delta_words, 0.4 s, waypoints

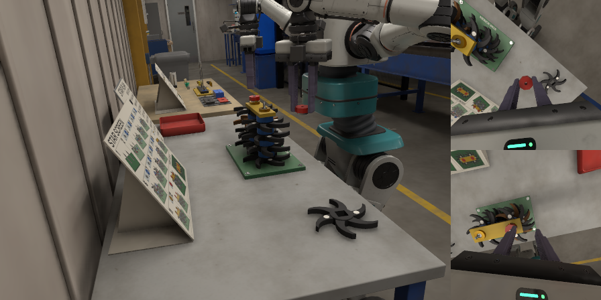R 76 224 1262, 0 100 1, 17 -1 98, 52. L 182 230 896, -1 100 2, 85 2 -53, 34. Base. Camera 1272, -3 35 94, 100 8 0

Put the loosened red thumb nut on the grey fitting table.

R right 4 down 8 near 45 cw 1 L right 34 near 90 tipnear 1 cw 5 close 10 B500500500
